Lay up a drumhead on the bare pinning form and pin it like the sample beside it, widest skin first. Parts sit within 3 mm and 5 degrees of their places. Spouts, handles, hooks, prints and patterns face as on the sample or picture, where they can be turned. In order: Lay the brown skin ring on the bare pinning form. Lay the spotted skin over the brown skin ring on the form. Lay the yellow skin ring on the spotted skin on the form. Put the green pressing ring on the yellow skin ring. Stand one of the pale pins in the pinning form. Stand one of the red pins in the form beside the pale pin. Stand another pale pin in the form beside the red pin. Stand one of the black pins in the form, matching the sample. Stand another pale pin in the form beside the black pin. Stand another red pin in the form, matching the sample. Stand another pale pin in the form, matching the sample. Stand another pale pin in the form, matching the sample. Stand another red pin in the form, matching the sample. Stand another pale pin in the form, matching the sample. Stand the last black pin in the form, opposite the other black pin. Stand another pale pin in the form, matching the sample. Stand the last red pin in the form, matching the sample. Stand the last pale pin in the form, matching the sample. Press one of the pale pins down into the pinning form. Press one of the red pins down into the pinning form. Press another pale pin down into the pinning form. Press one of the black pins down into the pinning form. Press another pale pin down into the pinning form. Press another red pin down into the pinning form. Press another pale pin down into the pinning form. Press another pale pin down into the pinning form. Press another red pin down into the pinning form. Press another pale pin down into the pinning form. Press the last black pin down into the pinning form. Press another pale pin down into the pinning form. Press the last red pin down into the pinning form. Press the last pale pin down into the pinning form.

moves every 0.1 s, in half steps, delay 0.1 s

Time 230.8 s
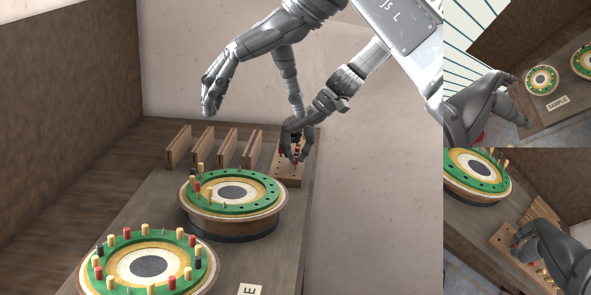C523 R546635562497600500400497504005t516534624i524555626m506554626r490540564l479539558e624564616 L510557421500600500598500479096t515512623i521394624m504394625r487393622l472396602e570549358

R480434489i499497499l500501498
R458436475r499501498l500501498
R432444459e425520484
R412450448
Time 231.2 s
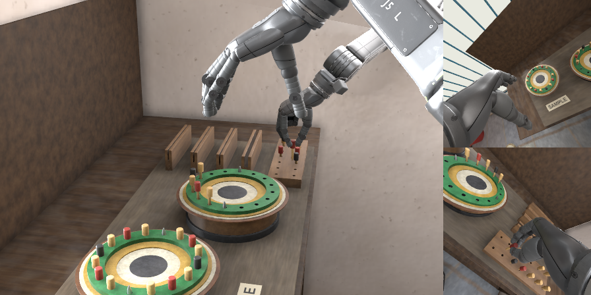C523 R540622558497600500400497504005t516534625i523555625m506554626r490540561l479540556e616565615 L511557421500600500598500479096t515512623i521394624m504394625r487393622l472396602e570549358

R399456441
R397464440
R396476438
R394486436
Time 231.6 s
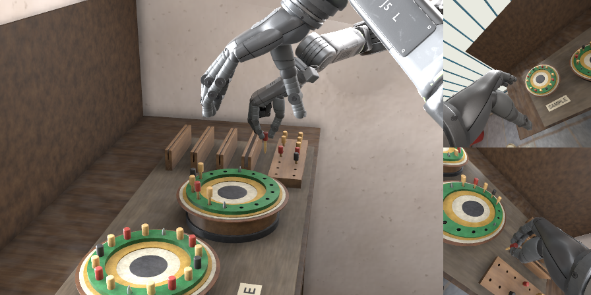C523 R519614546498600500400498504005t516534625i523555625m506554626r490541561l478540555e593571605 L510557421500600500598500479096t515512623i521394624m504394625r487393622l472396602e570549358

R399494439e408510432
R408500446t499505498i500498499e420504434
R428512458
R447522469
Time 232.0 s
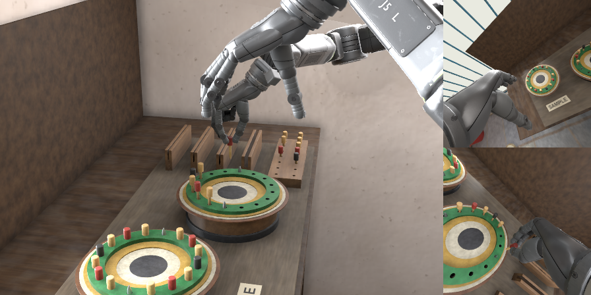C523 R499614533498600500400498504005t515534624i524555625m506554626r490541561l478540555e576573591 L510557420500600500598500479096t515512623i521394624m504394625r487393622l472396602e570549358

R469522482
R485516492
R496508499
hold
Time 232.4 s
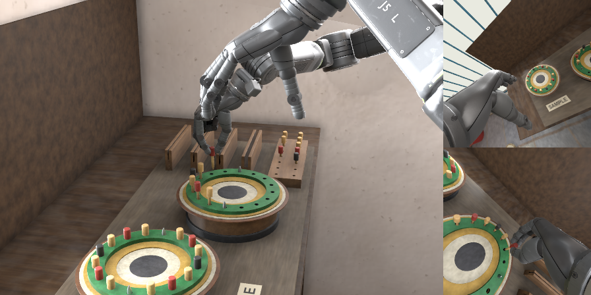C523 R492618529497600500400497504005t515534624i524555625m506554626r490541561l478540555e573575586 L510557420500600500598500479096t515512623i521394624m504394625r487393622l472396602e570549358

hold
Rt499505499m500496498
hold
hold
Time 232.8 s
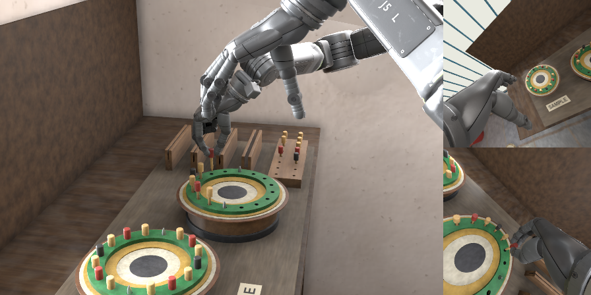C523 R492618529497600500400497504005t515534624i524555625m506554626r490541561l478540555e573575586 L510557420500600500598500479096t515512623i521394624m504394625r487393622l472396602e570549358

hold
R505496503
hold
R505498503
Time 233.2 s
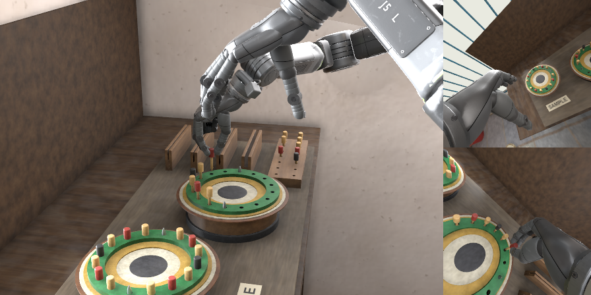C523 R493618529497600500400497504005t515534624i524555625m506554626r490541561l478540555e573575586 L510557420500600500598500479096t515512623i521394624m504394625r487393622l472396602e570549358

hold
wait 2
R499500504
R497504505
R497508505
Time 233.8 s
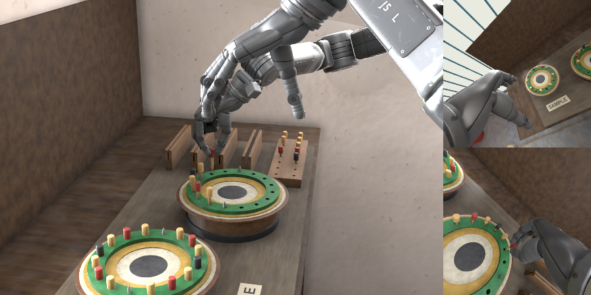C523 R492618530497600500400497504005t515534624i524555625m506554626r490541561l478540555e573575586 L510557420500600500598500479096t515512623i521394624m504394625r487393622l472396602e570549358

R500512502
R502514502
R502516502
R502518502
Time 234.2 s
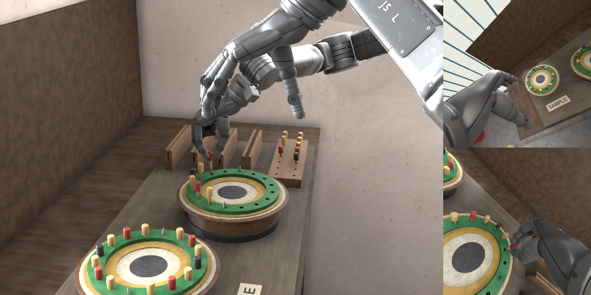C523 R492621530497600500400497504005t515534624i524555625m506554626r490541561l478540555e574576586 L510557420500600500598500479096t515512623i521394624m504394625r487393622l472396602e570549358

R502518502
R502510502
hold
hold
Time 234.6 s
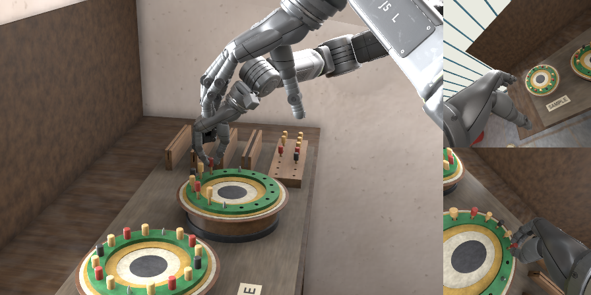C523 R492624530497600500400497504005t515534624i524555625m506554625r490541561l478540555e574578586 L510557420500600500598500479096t515512623i521394624m504394625r487393622l472396602e570549358

R502504502t500502499i500499500m500498499
R502510502t501500500i500499500m500499500
R502506502t500499500i500501500m500501500
R502494502t500498500i500502499m500503500
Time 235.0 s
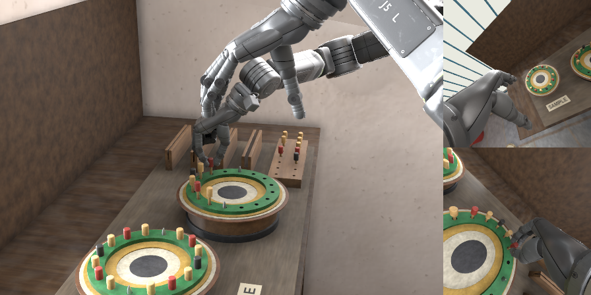C523 R492626530497600500400497504006t515533624i524556625m506553625r490541561l478540555e574578586 L510557420500600500598500479096t515512623i521394624m504394625r487393622l472396602e570549358

R502476502t500498500i500503500m500504500
R505462503t500497500i500503500m500504500
R512458513t500492500i500509500m500512500r500500502l500500502
R526462525t500494500i500509500m500511500e514478530
